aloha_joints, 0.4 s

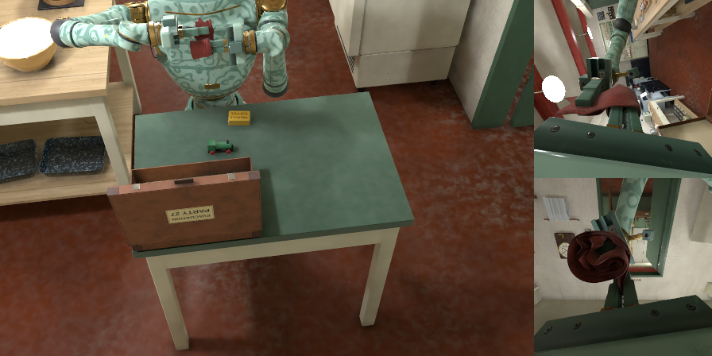R joints 130 41 -91 96 -10 41 93, 483 3 538, -1 100 0, -97 -1 -23, 4. L joints 76 -5 -3 97 119 -106 -98, 500 -9 489, 0 -100 -1, 41 1 -91, 4. Torso joints 252. Base. Camera 1883 31 1542, -64 6 -77, 12 99 -2
[1.335, -0.081, -0.057, 1.699, 2.068, -1.857, -1.709, 0.04, 2.270, 0.712, -1.584, 1.671, -0.171, 0.720, 1.629, 0.04, 0.252, 0.000, 0.000, 0.000]

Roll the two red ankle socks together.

[1.331, -0.047, -0.088, 1.704, 2.073, -1.806, -1.448, 0.00, 2.302, 0.679, -1.656, 1.593, -0.096, 0.781, 1.831, 0.00, 0.253, 0.000, 0.000, 0.000]
